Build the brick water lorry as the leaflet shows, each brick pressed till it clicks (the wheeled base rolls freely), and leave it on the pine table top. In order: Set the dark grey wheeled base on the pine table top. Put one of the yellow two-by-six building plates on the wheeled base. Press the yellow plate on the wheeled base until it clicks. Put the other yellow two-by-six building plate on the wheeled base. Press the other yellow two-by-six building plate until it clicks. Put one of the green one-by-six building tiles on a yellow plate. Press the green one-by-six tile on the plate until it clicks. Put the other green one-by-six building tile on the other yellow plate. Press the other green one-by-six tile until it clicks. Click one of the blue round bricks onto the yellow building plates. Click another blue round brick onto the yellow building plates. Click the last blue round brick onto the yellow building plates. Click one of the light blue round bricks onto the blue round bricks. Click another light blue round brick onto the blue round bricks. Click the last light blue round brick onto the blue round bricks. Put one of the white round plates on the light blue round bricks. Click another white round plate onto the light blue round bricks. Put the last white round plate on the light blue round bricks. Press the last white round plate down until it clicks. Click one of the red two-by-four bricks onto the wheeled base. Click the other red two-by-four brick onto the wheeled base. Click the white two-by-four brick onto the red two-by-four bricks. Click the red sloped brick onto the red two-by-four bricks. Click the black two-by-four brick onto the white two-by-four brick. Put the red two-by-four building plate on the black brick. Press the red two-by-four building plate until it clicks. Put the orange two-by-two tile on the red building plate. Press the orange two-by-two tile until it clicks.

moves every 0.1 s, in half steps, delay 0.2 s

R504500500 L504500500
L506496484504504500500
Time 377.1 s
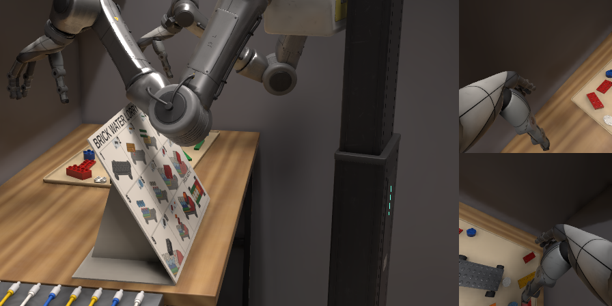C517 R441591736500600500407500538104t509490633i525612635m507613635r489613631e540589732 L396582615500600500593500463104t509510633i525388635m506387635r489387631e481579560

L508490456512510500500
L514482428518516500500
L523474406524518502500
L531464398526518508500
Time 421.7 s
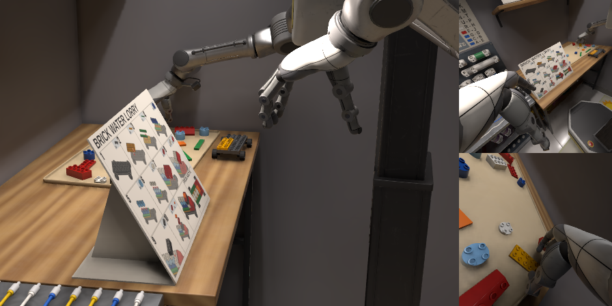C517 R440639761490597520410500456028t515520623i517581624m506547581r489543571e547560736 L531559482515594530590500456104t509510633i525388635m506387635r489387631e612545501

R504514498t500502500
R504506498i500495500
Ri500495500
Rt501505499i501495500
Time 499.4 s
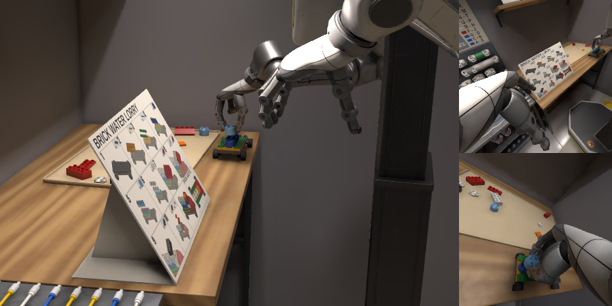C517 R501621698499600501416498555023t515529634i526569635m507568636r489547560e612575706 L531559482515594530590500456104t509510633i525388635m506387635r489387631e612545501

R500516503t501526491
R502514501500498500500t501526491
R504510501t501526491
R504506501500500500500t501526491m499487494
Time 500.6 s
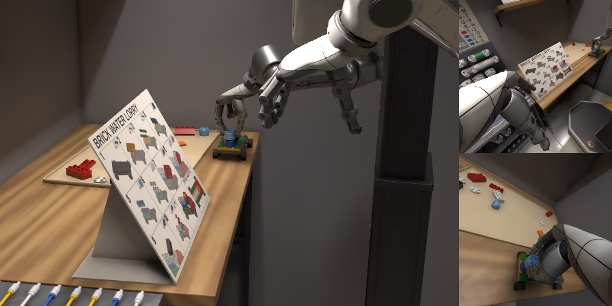C517 R501624698500600501416499554023t515529634i525569636m506568635r489547560e611575706 L531559482515594530590500456104t509510633i525388635m506387635r489387631e612545501

R500506503t501529490i498485495m500486494
R503506503t502533488i498483494m500484493e478508510
R507506501t502537485i497482493m500483492
R507510501501500498500t502537485
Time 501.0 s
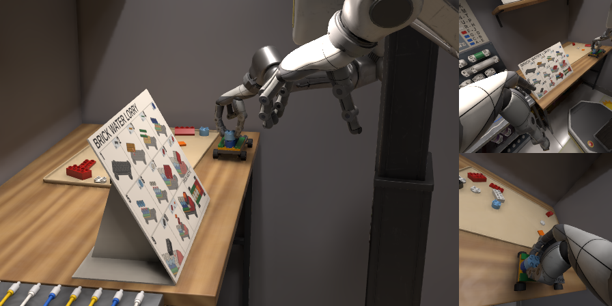C517 R501625699500600501416499554023t515529634i525568635m506568635r489547560e611575706 L531559482515594530590500456104t509510633i525388635m506387635r489387631e612545501

R503518500505500497500t502537485
R503522500t502536485
R503524500t502536485i498481493
R503524503t502537485
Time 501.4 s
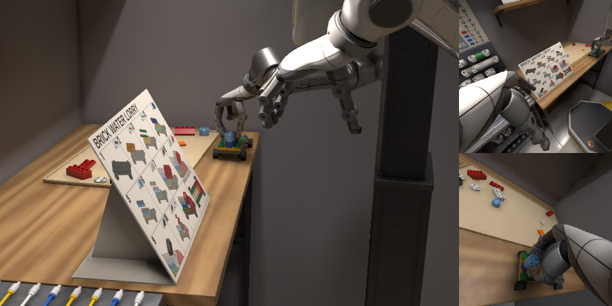C517 R501626698501600503416499554023t515529634i525568635m507568635r489547560e611575706 L531559482515594530590500456104t509510633i525388635m506387635r489387631e612545501

R504524501500500497500t504537485
Rt504537486i497483494
R504522501t504537486
Rt504537486
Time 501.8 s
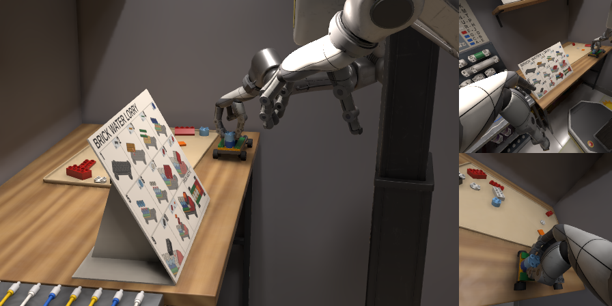C517 R501626698501600503416499554022t515529633i526568635m507567634r489547560e610576706 L531559482515594530590500456104t509510633i525388635m506387635r489387631e612545501

R505520504t502522494i498491497m499490496
R505514504496500502500t500502500i500499500m500499500
R506508502495500503500t500499500i500501500m500501500
R506502502
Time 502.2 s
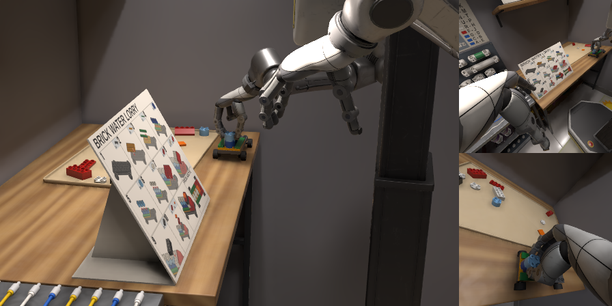C517 R501626698501600503416499554023t515528634i526568635m507567634r489547560e610576706 L531559482515594530590500456104t509510633i525388635m506387635r489387631e612545501

R506498502t500500499i500501500m500501500
R504498501i500501500m500501500
Rt500497500i500504500m500504500
Rt499494500i499510500m500511500r500498505
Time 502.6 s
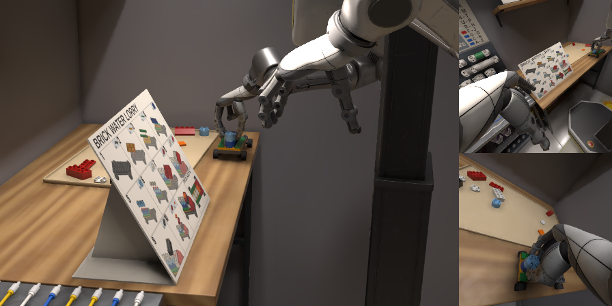C517 R501626699500600501416499554027t515526634i527570635m507569635r489547560e611575706 L531559482515594530590500456104t509510633i525388635m506387635r489387631e612545501

Ri499508500m500509500r500497507
Rt500498500r500497507
R502494501i500502500r500499506
R503476500t500497500i500505500m500505500
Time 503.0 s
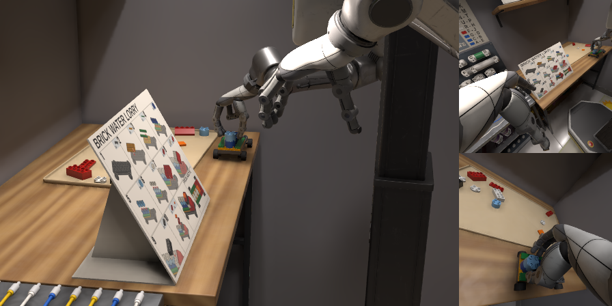C517 R501625699500600501416499554042t514521633i526578635m507579635r489544566e611575706 L531559482515594530590500456104t509510633i525388635m506387635r489387631e612545501

R493464496500492500500t499496500i500506500r500500503
R471466491500476500500e444496552
R448478483500462500500m500502500e424490569
R438490480498452499500e412488572
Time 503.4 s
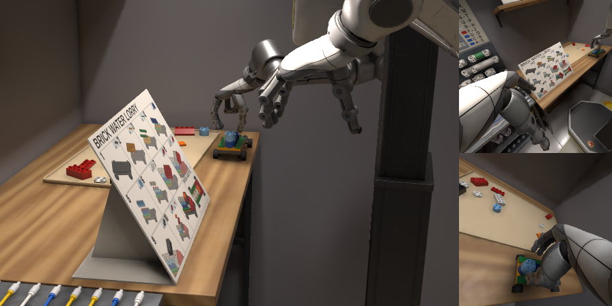C517 R500620698500600501413499550049t513518634i526584635m507583635r489544571e610575708 L531559482515594530590500456104t509510633i525388635m506387635r489387631e612545501

R432498477498446499500e405482571
R433504476499444502500e402478569
R433506476499444502500
R433512476497444500500
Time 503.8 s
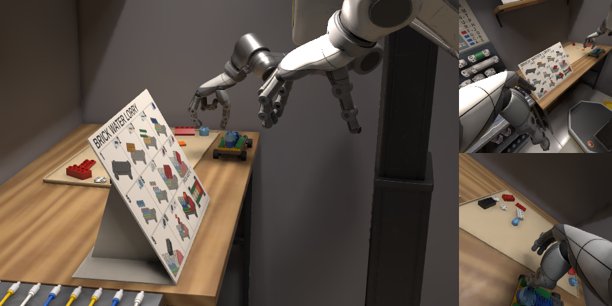C517 R486617693500600502401500516051t513517634i526585635m507584635r489544571e596571722 L531559482515594530590500456104t509510633i525388635m506387635r489387631e612545501

R432514477497446500500
R432518477497446500500
R433520476497444500500
R435520477497444500500
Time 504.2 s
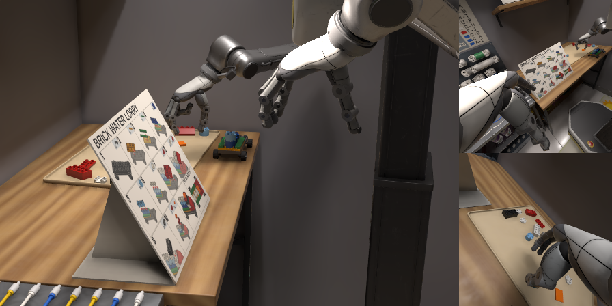C517 R471620687500600501403501476051t513517634i526585635m507584635r489544571e578565734 L531559482515594530590500456104t509510633i525388635m506387635r489387631e612545501

R433518479496446502500
R433518479497446500500
R433518479499446502500
R433520479499446502500
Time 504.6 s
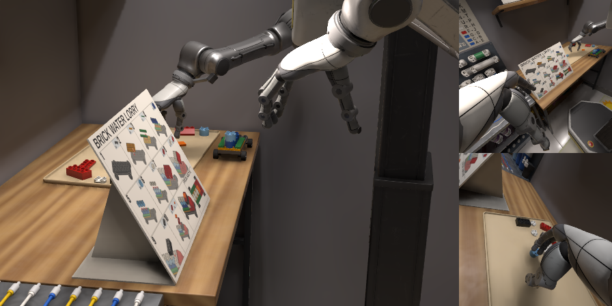C517 R456624682500600501421501439051t513517634i526585635m507585635r489544571e555556741 L531559482515594530590500456104t509510633i525388635m506387635r489387631e612545501

R442522481497452500500
R457526486497464500500
R474526490499476502500
hold
